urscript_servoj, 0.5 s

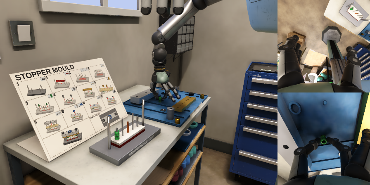R joints 79 67 -121 92 -51 -3 -38, 405 -452 36, -6 3 -100, -89 45 7, 13, tips 0 -17 145, 23 98 132, 0 14 147, -23 94 136. L joints 151 50 -125 136 -74 35 -101, 372 239 446, 0 0 -100, 0 -100 0, 126, tips 0 76 145, 23 -74 147, 0 -74 147, -23 -74 147. Torso joints 929. Base. Camera 355 640 418, 15 -94 -31, -99 -15 1
servoj([1.3705, 1.1617, -2.1136, 1.6110, -0.8822, -0.0516, -0.6707]) # right
rq_move(228) # right
set_thumb([0.000, -0.017, 0.145]) # right
set_index([0.023, 0.098, 0.132]) # right
set_middle([0.000, 0.014, 0.147]) # right
set_ring([-0.023, 0.094, 0.136]) # right
servoj([2.6322, 0.8665, -2.1871, 2.3724, -1.2910, 0.6190, -1.7557]) # left
rq_move(0) # left
set_thumb([0.000, 0.076, 0.145]) # left
set_index([0.023, -0.074, 0.147]) # left
set_middle([0.000, -0.074, 0.147]) # left
set_ring([-0.023, -0.074, 0.147]) # left
set_torso([0.929])
set_base([0.000, 0.000, 0.0000])

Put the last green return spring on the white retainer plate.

servoj([1.3851, 1.1747, -2.1092, 1.6259, -0.9000, -0.0530, -0.6708]) # right
rq_move(255) # right
set_thumb([0.000, -0.010, 0.143]) # right
set_index([0.023, 0.086, 0.141]) # right
set_middle([0.000, 0.006, 0.144]) # right
set_ring([-0.023, 0.091, 0.138]) # right
set_base([0.000, 0.000, 0.0005])
